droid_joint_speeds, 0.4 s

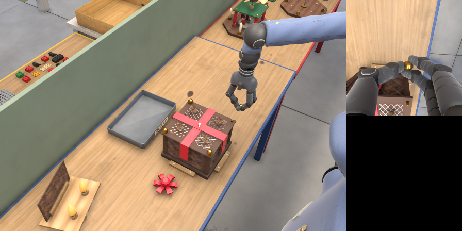R joints 139 71 -140 122 -80 11 -51, 570 -509 153, -1 1 -100, -99 -11 1, 0, tips 0 -9 174, 15 17 179, -15 4 174. Torso joints 636. Base. Camera 172 504 1161, 41 -56 -72, -79 -61 2

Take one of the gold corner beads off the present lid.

[-0.31, 0.02, -0.13, -0.10, 0.32, -0.26, -0.10, 1.00, 0.000, 0.000, 0.000, 0.000, 0.000, 0.000, 0.000, 0.003, 0.000, 0.000, 0.000, 0.000, 0.000]
